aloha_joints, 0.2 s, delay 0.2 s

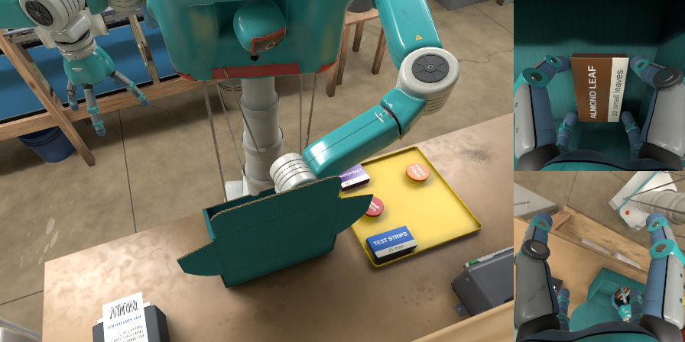R joints 65 82 -40 137 -72 99 162, 297 -294 278, 0 0 -100, 0 100 0, 126, tips 0 -73 123, 72 0 123, 0 72 123, -72 0 123. L joints 74 23 -84 75 -100 74 -140, 476 65 23, 0 0 -100, -89 46 0, 93, tips 0 54 123, 53 0 124, 0 -53 123, -53 0 123. Torso joints 550. Base. Camera 838 28 753, -59 -4 -80, 2 100 -7
[1.287, 0.408, -1.460, 1.310, -1.749, 1.292, -2.452, 0.74, 0.000, 0.054, 0.123, 0.053, 0.000, 0.124, 0.000, -0.053, 0.123, -0.053, 0.000, 0.123, 1.129, 1.438, -0.706, 2.394, -1.252, 1.728, 2.827, 1.00, 0.000, -0.073, 0.123, 0.072, 0.000, 0.123, 0.000, 0.072, 0.123, -0.072, 0.000, 0.123, 0.550, 0.000, 0.000, 0.000]

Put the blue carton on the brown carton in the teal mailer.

[1.386, 0.534, -1.394, 1.488, -1.663, 1.400, -2.396, 0.70, 0.000, 0.049, 0.123, 0.049, 0.000, 0.124, 0.000, -0.049, 0.123, -0.048, 0.000, 0.123, 1.132, 1.435, -0.707, 2.395, -1.252, 1.730, 2.831, 1.00, 0.000, -0.073, 0.123, 0.072, 0.000, 0.123, 0.000, 0.072, 0.123, -0.072, 0.000, 0.123, 0.550, 0.000, 0.000, 0.000]
